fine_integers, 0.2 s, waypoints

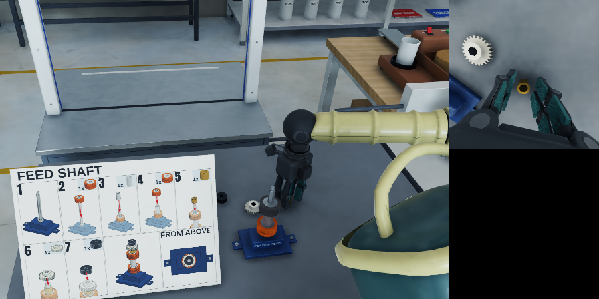R 591 -398 28, 0 0 -100, 0 -100 0, 40. Base. Camera 42 306 850, 60 -51 -61, -62 -78 4
59051,-39781,2770,-31410,-48,-55,3955,0,0,0

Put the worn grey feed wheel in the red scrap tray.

58853,-39499,6021,-31422,-42,-64,6639,11,4,1
